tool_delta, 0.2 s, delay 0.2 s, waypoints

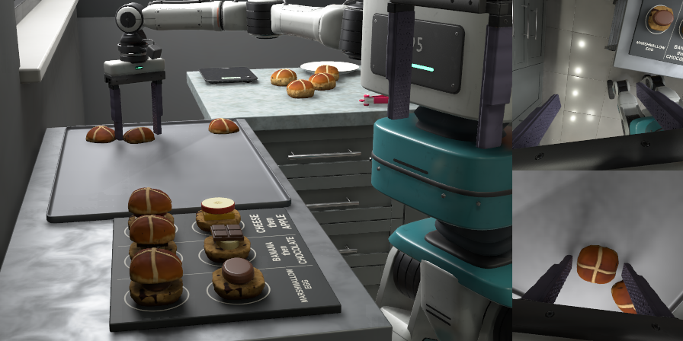R -273 441 1689, 0 100 0, -85 0 -53, 84. L 194 193 779, 0 100 0, -48 0 88, 128. Base. Camera 465, 0 30 95, 100 0 0

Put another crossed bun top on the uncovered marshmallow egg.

R500500506500500500500 L500500500 B500500500
